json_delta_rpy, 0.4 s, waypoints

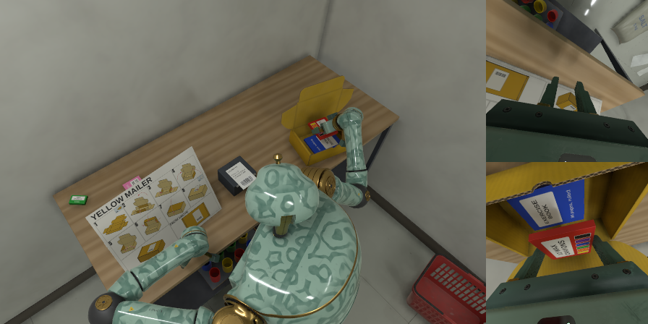R 195 -695 913, 49 -31 -81, 55 84 1, 92. L 385 74 878, 33 -1 -95, 3 100 -1, 32. Base. Camera -13 384 2057, 29 -52 -80, -86 -51 1

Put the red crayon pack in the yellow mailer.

{"right": {"position": {"x": 4.8, "y": -12.1, "z": -29.2}, "grip": 0.81}, "left": {"position": {"x": 0.2, "y": 0.1, "z": -0.1}}, "base": {"forward": -0.1, "left": -0.1, "turn_left": 0.0}}
